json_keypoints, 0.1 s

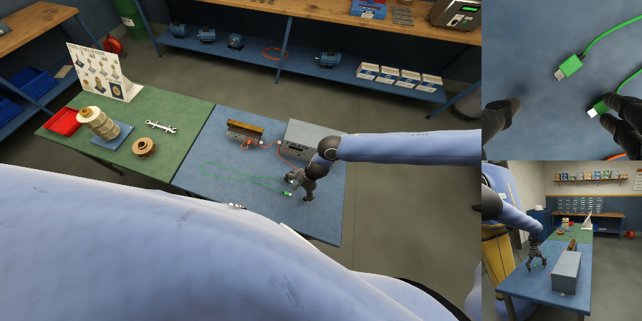R 471 -126 35, 0 0 -100, 53 85 0, 104, tips 0 -64 177, 15 63 178, -15 62 179. Base. Camera 113 23 864, 40 21 -89, 45 -89 0
{"arm": {"points": [471.5, -125.8, 154.7, 438.4, -178.3, 34.6, 504.5, -72.8, 34.8], "thumb": [0.0, -64.3, 176.9], "index": [15.2, 62.9, 178.1], "middle": [-15.2, 62.5, 178.7]}, "base": [0.0, 0.0, 0.000]}

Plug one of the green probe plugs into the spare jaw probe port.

{"arm": {"points": [475.0, -124.8, 153.9, 441.5, -178.3, 34.1, 508.2, -71.9, 33.7], "thumb": [0.0, -64.5, 176.9], "index": [15.2, 64.6, 178.0], "middle": [-15.2, 62.7, 177.7]}}
